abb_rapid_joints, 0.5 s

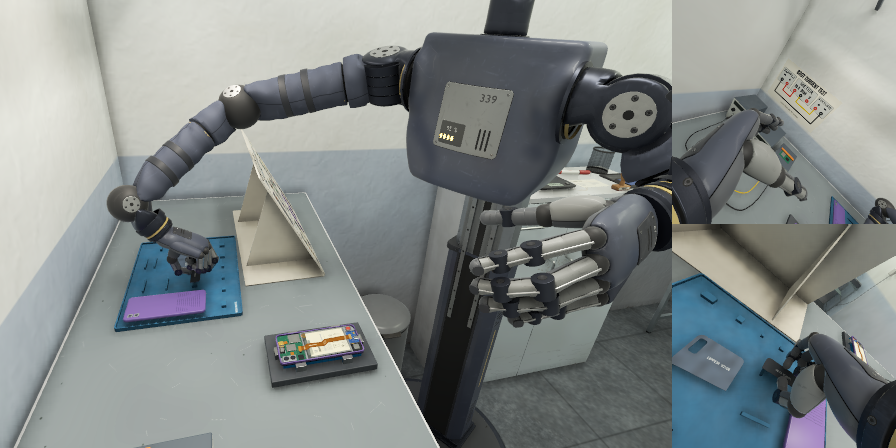R joints 70 49 -105 53 -61 91 28, 451 -424 27, -2 2 -100, -86 52 2, 6, tips 17 31 107, 18 60 108, 6 44 68, -10 41 60, -22 40 55. L joints 3 44 13 139 58 -57 83, 471 201 385, 35 -88 -32, -93 -37 -1, 96, tips 15 12 123, 21 -106 124, 4 -106 125, -13 -107 122, -28 -104 102. Torso joints 812. Base. Camera 805 311 555, -67 -60 -45, -69 73 5
T_ROB_R: MoveAbsJ [70.3,49.3,-104.9,52.9,-61.4,91.3,28.4], vmax, fine, tool0;
T_ROB_R: g_MoveTo 5.7;
T_ROB_R: Set_thumb [17.5,31.5,106.8];
T_ROB_R: Set_index [18.0,60.2,108.1];
T_ROB_R: Set_middle [6.4,44.2,68.1];
T_ROB_R: Set_ring [-9.6,41.0,60.5];
T_ROB_R: Set_little [-21.7,40.2,54.7];
T_ROB_L: MoveAbsJ [2.9,44.3,12.7,139.3,58.5,-57.2,82.8], vmax, fine, tool0;
T_ROB_L: g_MoveTo 96.0;
T_ROB_L: Set_thumb [15.1,12.0,123.1];
T_ROB_L: Set_index [21.1,-105.6,124.2];
T_ROB_L: Set_middle [4.0,-106.2,125.3];
T_ROB_L: Set_ring [-12.6,-106.9,121.5];
T_ROB_L: Set_little [-28.1,-104.4,102.2];
Set_torso [811.9];
Set_base [0.0,0.0,0.0];

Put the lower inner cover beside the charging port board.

T_ROB_R: MoveAbsJ [71.4,50.3,-104.8,54.7,-61.5,92.0,29.6], vmax, fine, tool0;
T_ROB_R: g_MoveTo 1.9;
T_ROB_R: Set_thumb [17.5,32.9,105.5];
T_ROB_R: Set_index [18.1,56.2,106.3];
T_ROB_R: Set_ring [-9.7,41.1,60.4];
T_ROB_R: Set_little [-21.5,40.2,54.5];
T_ROB_L: MoveAbsJ [2.8,44.3,12.8,139.3,58.5,-57.2,82.8], vmax, fine, tool0;
